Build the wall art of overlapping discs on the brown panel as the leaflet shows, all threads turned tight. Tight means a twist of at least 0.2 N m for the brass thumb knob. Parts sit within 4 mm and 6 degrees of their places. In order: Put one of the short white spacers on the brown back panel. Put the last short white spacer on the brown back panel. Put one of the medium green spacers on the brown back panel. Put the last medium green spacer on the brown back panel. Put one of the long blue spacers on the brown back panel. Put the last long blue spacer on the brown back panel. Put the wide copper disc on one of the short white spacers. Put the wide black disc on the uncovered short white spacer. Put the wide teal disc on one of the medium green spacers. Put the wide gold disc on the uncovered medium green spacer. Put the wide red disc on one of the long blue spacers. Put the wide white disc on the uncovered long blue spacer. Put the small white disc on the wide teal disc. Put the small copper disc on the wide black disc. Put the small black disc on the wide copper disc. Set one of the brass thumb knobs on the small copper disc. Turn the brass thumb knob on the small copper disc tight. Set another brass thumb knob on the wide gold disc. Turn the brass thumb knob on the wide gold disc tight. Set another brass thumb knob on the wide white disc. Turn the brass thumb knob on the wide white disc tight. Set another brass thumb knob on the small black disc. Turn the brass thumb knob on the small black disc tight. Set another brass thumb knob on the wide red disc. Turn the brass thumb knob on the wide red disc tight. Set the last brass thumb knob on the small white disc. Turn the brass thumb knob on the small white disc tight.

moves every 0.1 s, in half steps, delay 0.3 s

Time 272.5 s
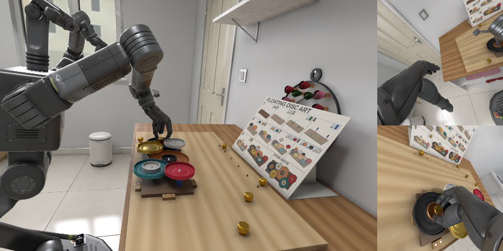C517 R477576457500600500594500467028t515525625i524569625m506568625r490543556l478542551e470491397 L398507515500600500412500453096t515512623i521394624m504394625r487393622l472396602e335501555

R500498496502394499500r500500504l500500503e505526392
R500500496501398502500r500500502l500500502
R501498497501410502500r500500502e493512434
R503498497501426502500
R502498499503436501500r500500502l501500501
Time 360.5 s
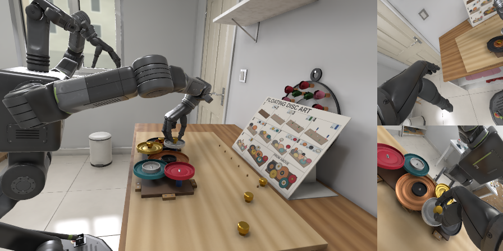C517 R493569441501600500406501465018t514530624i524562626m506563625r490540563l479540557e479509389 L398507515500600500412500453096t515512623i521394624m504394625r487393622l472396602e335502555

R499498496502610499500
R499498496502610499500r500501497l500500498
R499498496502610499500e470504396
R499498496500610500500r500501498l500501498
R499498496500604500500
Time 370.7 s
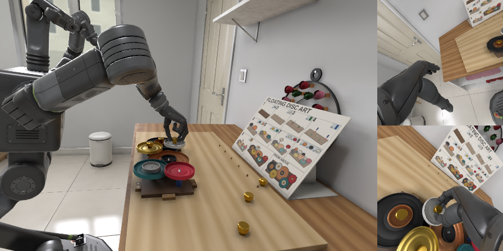C517 R493570441499600500599501510018t515530624i524564625m506563626r490543556l478542550e472498362 L398507515500600500412500453096t515512623i521394624m504394625r487393622l472396602e335502555

R499496498498610501500
R499496498498610501500e498506575
R499496498500608500500
R499496498500608500500e495506551
R499496498500578500500e492498537
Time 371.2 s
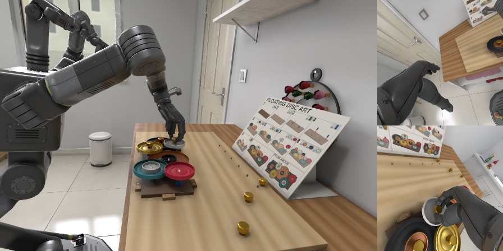C517 R493570441500600500564500423018t515530624i524564625m506563626r490543556l478542550e473494387 L398507515500600500412500453096t515512623i521394624m504394625r487393622l472396602e335501555

R499496498499536498500
R499496496500508500500t503519494m500489496
Rt502513496i499494498m500492497
hold
Rt502514496
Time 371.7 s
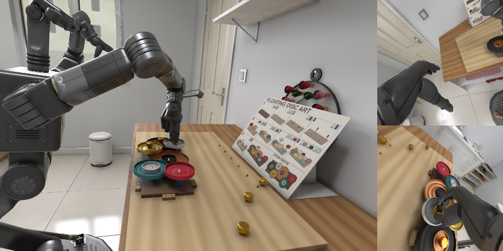C517 R493570441500600500495500400018t514530624i524564625m506563626r490543556l478542550e472496398 L398507515500600500412500453096t515512623i521394624m504394625r487393622l472396602e335502555

hold
hold
R500496496
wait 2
R500496496500494500500t501509498i499496499m500495498
R500494496500486500500t500502500i500499500m500499500
R499492496502464499500t500499500i500501500m500501500
R499492498502442499500t500499500i500502500m500502500
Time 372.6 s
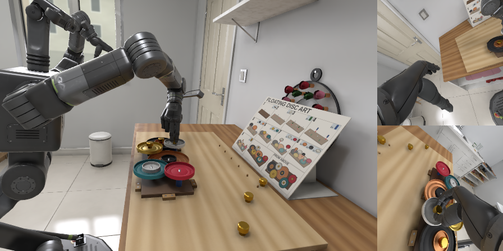C517 R493570441499600500496500400019t515530625i524564625m507563626r490543556l478542550e472496397 L398507515500600500412500453096t515512623i521394624m504394625r487393622l472396602e335502555

R499494498500418500500t500499500i500503500m500502500e491476471
R499496496500400500500t500498500i500503500m500503500
R499498496500390500500t500496499i500504500m500506499r500499502l500499501
R497498497502388499500i500502500m500504499r500496504l501498505e495488423
R499498496502390499500t500499499r500499505l500498504
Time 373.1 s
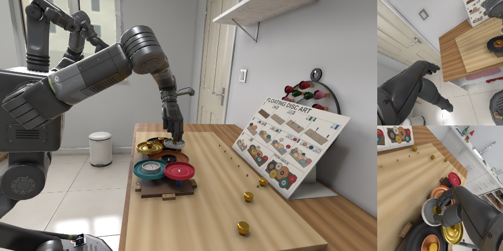C517 R493569441499600500542500409024t515527625i524566625m507565626r490543556l478542550e471493393 L398507515500600500412500453096t515512623i521394624m504394625r487393622l472396602e335501555

R499498496500392500500r500499503l501498506
R499498498500390500500t500501500r500501505e505540387
R499498498502390499500l501500504
R500498496502390499500l500500502
R500500496500392500500r500500502
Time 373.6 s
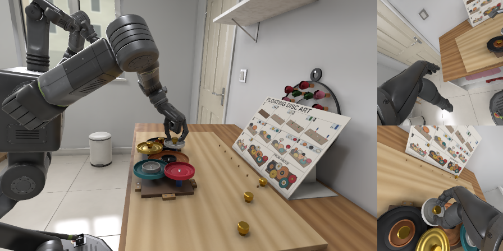C517 R493568441499600499599500485030t515524624i524569625m507570625r490541561l478539556e471491373 L398507515500600500412500453096t515512623i521394624m504394625r487393622l472396602e335502555

R501498497500402500500l500500501e484544423
R502498499503412501500r500499501
R502498499503418501500r500499501
R502498499501420502500e503546473
R502498499501420502500e514560491
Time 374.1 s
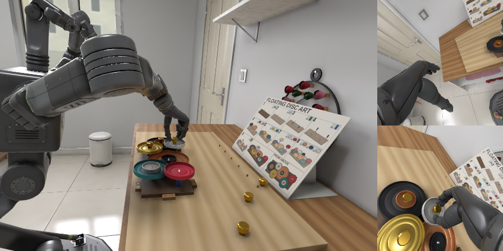C517 R493568440501600499571500571030t515525624i524569625m507570625r490541565l478539559e469504347 L398507514500600500412500453096t515512623i521394624m504394625r487393622l472396602e335502555

R502500499501418502500e522574501 Le503502501
R502502499500412500500e528582519
R502498499500402500500
R499500498501396502500
R500496500503392501500
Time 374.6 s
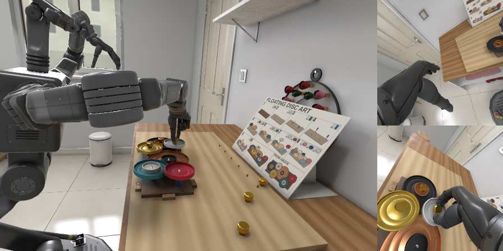C517 R493568440500600499507501600030t515525624i524569625m507570625r490540566l478539560e470517342 L398507515500600500412500453096t515512623i521394624m504394625r487393622l472396602e335502555

R499498503500388500500
R499498503499386498500e532504603
R499500503499388498500e524490604
R498498501499388498500
R499500498497388499500e509486599
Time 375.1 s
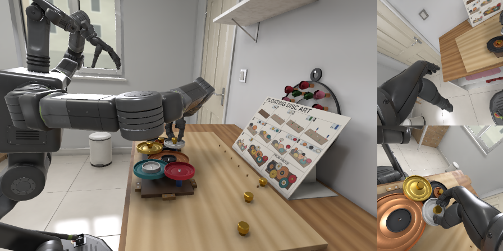C517 R493568440500600500424500565030t515525624i524569625m507570625r490540566l478539560e479527357 L398507514500600500412500453096t515512623i521394624m504394625r487393622l472396602e335502555

R499500498497390499500e502466591
R500500500497390499500e490434583
R500500500499388496500e481414575
R499498498499388496500e475416560
R499498496499402498500e478440538
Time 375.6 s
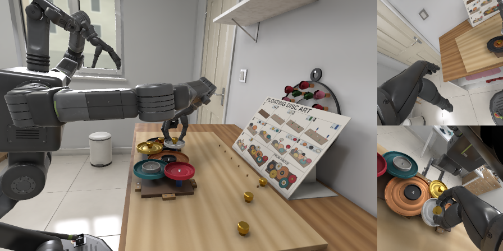C517 R493569441499600501404499472030t515525624i524569625m507570625r490540566l478539560e482524381 L398508515500600500412500453096t515512623i521394624m504394625r487393622l472396602e335502555

R499498496497440499500
hold
hold
hold
hold
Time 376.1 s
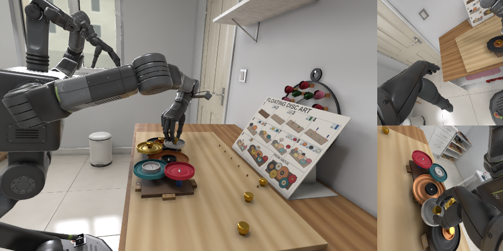C517 R493569441500600500449500414030t515525624i524569625m507570625r490540566l478539560e478508394 L397508515500600500412500453096t515512623i521394624m504394625r487393622l472396602e335502555

hold
hold
R499500498
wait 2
R497498499
hold
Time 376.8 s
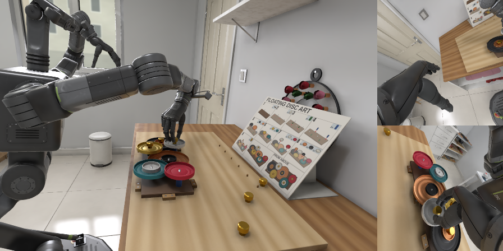C517 R493569441500600500449500414030t515525624i524569625m507570625r490540566l478539560e478508394 L398507515500600500412500453096t515512623i521394624m504394625r487393622l472396602e335502555

Rm500499500
Rt500504500i500496500m500495500
R499500496502502499500
R499500496502508499500i500496500m500495500
R499500496500518500500t500503500i500496500m500495500
R499498498500536500500t500499500i500496500m500495500
R499498498501558502500t501502500i499500500m500499499e504504488
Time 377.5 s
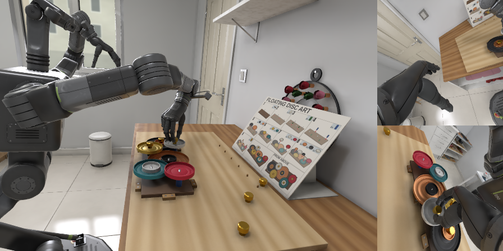C517 R493569441500600500449500414024t515527624i524566625m507566625r490540566l478539560e478508394 L398507515500600500412500453096t515512623i521394624m504394625r487393622l472396602e335502555

R501498497502580499500t501510498i499497499m499496498r500500498l501500498
R501498497500598500500t502518495i498494498m499493496r500500497e507506457
R499500496500608500500t502519494i499491497m499491496l501500497
R499498496500610500500t503519494i499490497m500490496r500500497l501500497
R499498496502608499500r500500497
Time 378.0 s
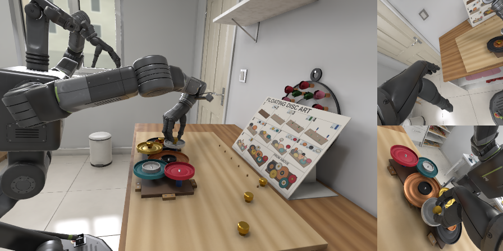C517 R493569441500600500419500441021t515528624i524564625m507564625r490540566l479539559e479510391 L398507515501600500412500453096t515512623i521394624m504394625r487393622l472396602e335501555

R498498494502608499500i498490497r500500497l500500498e497520394
R498498494502610499500r500500497l500500498
R499498496502610499500
R497498497502610499500t505519494r500501497l500501498e465484400
R496498495502610499500
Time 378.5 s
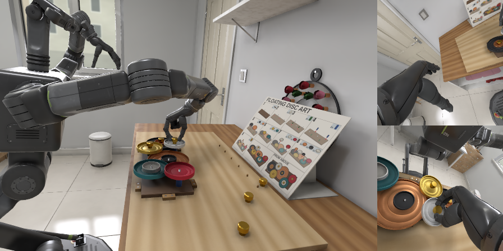C517 R493569441501600499405501532018t513530624i524563625m507563625r490540561l479539555e480513372 L398507515500600500412500453096t515512623i521394624m504394625r487393622l472396602e335502555

R496498495502606499500e458466426
R497498497502598499500r499501499l500501498
R497498497502588499500
R495496498499576498500e467438491
R495496498499566498500r500501499l500501499
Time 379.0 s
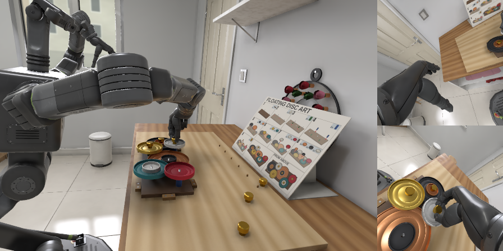C517 R493569441500600499473501596018t514530624i524563625m507563625r490541557l479540553e472510349 L398507515500600500412500453096t515512623i521394624m504394625r487393622l472396602e335502555

R495498498499562498500
R495496498499542498500
R495496498499518498500
hold
hold
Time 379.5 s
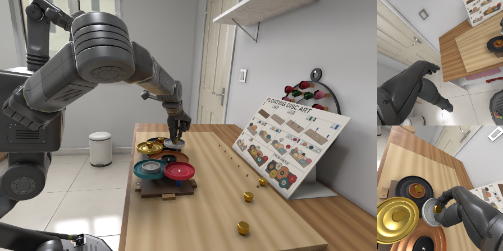C517 R493569441499600500539500592018t514530624i524563625m507563625r490542556l478542551e464495347 L398507515500600500412500453096t515512623i521394624m504394625r487393622l472396602e335502555

hold
R496498500499508498500t505522492i498488496m499488495r500501500e502502499
R496498500497520499500t507530488i497484494m499484493e504504500
R495498498497534499500t507531487i497483494e507508502
R497498499499540498500t507531487m499483493e510512503
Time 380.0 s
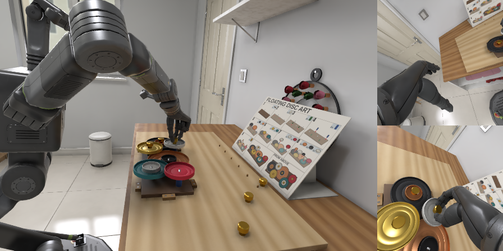C517 R493569441499600501547500588018t514530624i524563625m507563625r490542556l478542551e463492349 L398507515500600500412500453096t515512623i521394624m504394625r487393622l472396602e335502555

R496498500499538498500e511514502
R496498500499534498500e515520505
R496498500498550501500e521522518
R497498499498572501500e530524536
R496498500497584499500
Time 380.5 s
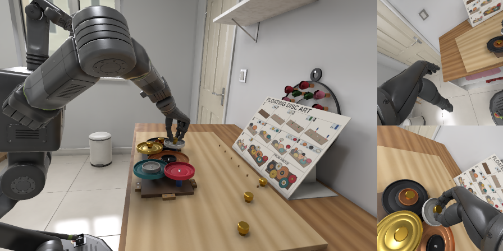C517 R493569440500600500569500572017t515531624i524564625m506562625r490543556l478542550e465494349 L398507515500600500412500453096t515512623i521394624m504394625r487393622l472396602e335502555

R496498501499588498500
R498498501497588499500
R498498501497590499500
R498498501497590499500e505478594
R497498499498590501500
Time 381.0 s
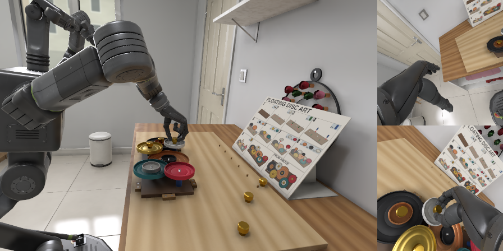C517 R493569441499600501598500520017t515531624i524563625m506562625r490543556l478542550e470496359 L398507515500600500412500453096t515512623i521394624m504394625r487393622l472396602e335502555

R499498498498590501500
R499498498498588501500e501500572
R497498499500590500500e494494570
R497496497500586500500
R497496497500566500500t513531487m500482492
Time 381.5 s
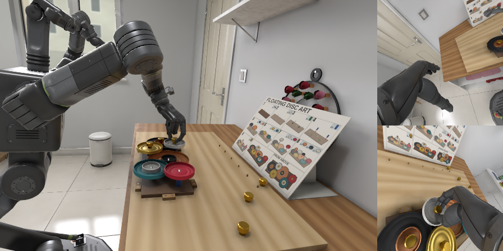C517 R493569441499600500583501444017t512531624i524562625m506562626r490543556l478542550e472493381 L398507515500600500412500453096t515512623i521394624m504394625r487393622l472396602e335502555

R497496497498544501500
R499498496500500500500t517531487m499481491
Rt518531487
Rt519532486i497485494
R499498498
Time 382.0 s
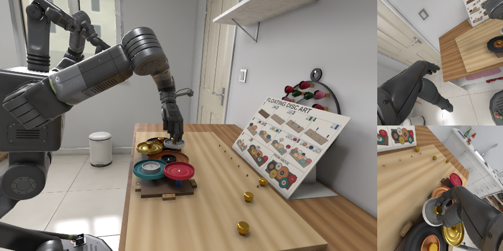C517 R493569441500600500534500406015t506532623i524561625m507563626r490543556l478542550e472494393 L398507515500600500412500453096t515512623i521394624m504394625r487393622l472396602e335502555

hold
Rt516531487m499484492
Rt509515496i497492498m500492497
Rt499500500i499500500m501501500
Rt500499500i500501500m501502500
Rt500498500i500501500m500502500
Rt501498500i500501500m500502500
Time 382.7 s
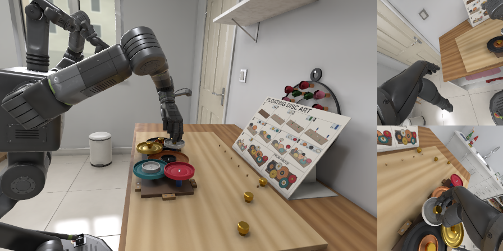C517 R493569441500600500541500409015t509531623i525562625m505561625r490543556l478542550e472494392 L398507515500600500412500453096t515512623i521394624m504394625r487393622l472396602e335502555

Rt501497500i500503500m500503500
R499498498t504494500i499507499m500506499r500500503l500499501
Rt505496501i499505500r500499504l501498505
Rt505498501m501503500r500496505l500498504
Rm501500500r500498505l501499506
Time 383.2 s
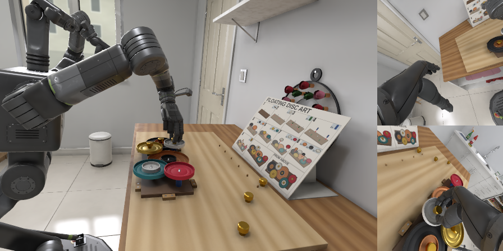C517 R493569441500600500540500409022t508528624i525565625m506565626r490543556l478542550e472494392 L398507515500600500412500453096t515512623i521394624m504394625r487393622l472396602e335502555

R499496498t502501500r500500504
R499492498r500501503l501499504
R503476497r500500502l500500502
R506456493r500500502
R530454478500494500500r500499501l500500501
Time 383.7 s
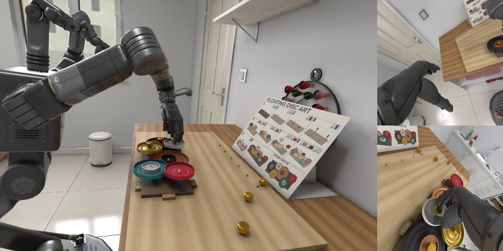C517 R493569441500600500540500409031t514524624i524570625m507570625r490540563l479540557e472494392 L398507515500600500412500453096t515512623i521394624m504394625r487393622l472396602e335502555

R566472459500484500500r500500501e500494460
R592490444500476500500e505504445
R600498442502470499500e507512440
R600498442502466499500e507516440
R599498444499462498500e510528434
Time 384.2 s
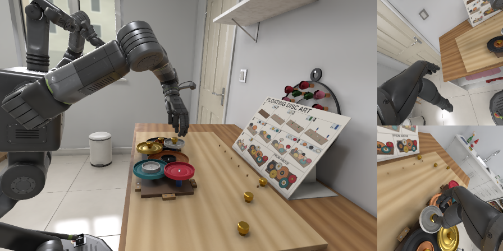C517 R500562437500600500545500411030t514525624i524570625m507569625r490540566l479539560e471491387 L397507515500600500412500453096t515512623i521394624m504394625r487393622l472396602e335502555

R599496444499460498500e512538436
R597498445501460497500e514550435
R598500442501460497500e509548437
R598500442501460497500e505538451
R599498444499460498500e502528465
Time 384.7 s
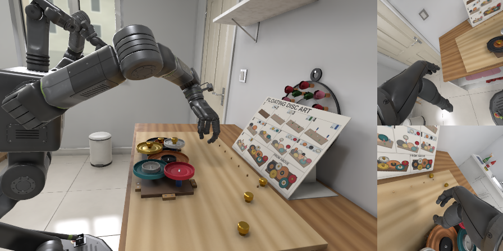C517 R525561423499600500569501428030t514525624i524570625m507569625r490540566l479539560e474497372 L398507515500600500412500453096t515512623i521394624m504394625r487393622l472396602e335502555

R599498444499460498500e504526475
R599500444501464497500e505526485
R599504444502468499500
R583526454501474497500
R562556466501484497500
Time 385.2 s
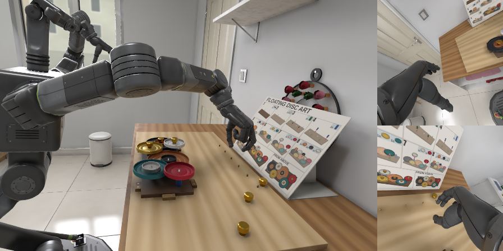C517 R550561409499600500590501456030t514525624i524570625m507569625r490540566l479539560e475506361 L398507515500600500412500453096t515512623i521394624m504394625r487393622l472396602e335502555

R534572483501492497500
R513564495
R500540500
R496520501
hold
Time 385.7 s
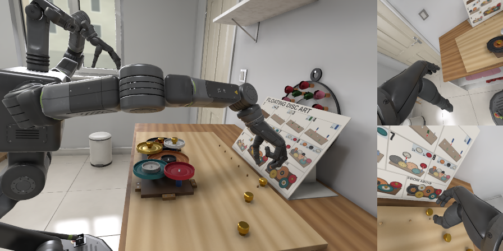C517 R569571398499600500596501474030t514525624i524570625m507569625r490540566l479539560e478516362 L398507514500600500412500453096t515512623i521394624m504394625r487393622l472396602e335502555

R498500501
hold
hold
hold
hold
hold
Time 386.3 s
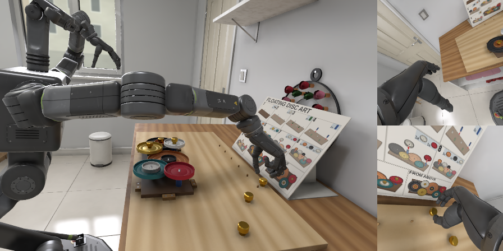C517 R569577398500600501597500474030t514525624i524570625m507569625r490540566l479539560e479519362 L398507515500600500412500453096t515512623i521394624m504394625r487393622l472396602e335502555

R498496501
hold
R498496501
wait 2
R497512499t501497500i500502500m500502500
R496528500e503508501
R495536498e503508501
R497528499
R497518499
hold
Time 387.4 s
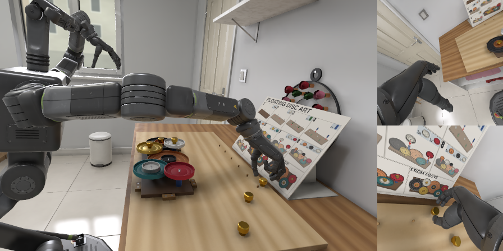C517 R569581398500600501597500474034t515522624i524571625m507571625r490540566l479539560e479520362 L398507515500600500412500453096t515512623i521394624m504394625r487393622l472396602e335502555

R497500499
hold
hold
hold
Rt500503500i500497500m500498500
Rt500505500i500494500m500495500
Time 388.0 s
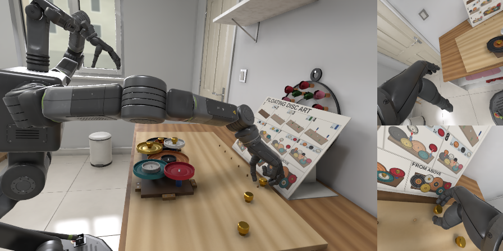C517 R569585398500600501597500474035t515522624i524571625m507571625r490540566l479539560e479521362 L398507515500600500412500453096t515512623i521394624m504394625r487393622l472396602e335502555

Rt500505500
Rt500505500i500494500m500495500
Rt500504500i500494500m500495500
Rt500504500i500494500m500495500
Rt500501500i499498500m499500500
Rt500507498i499497499m499499499r500500499l500500499
Rt501512497i498495498m500496498r500500497l501500497
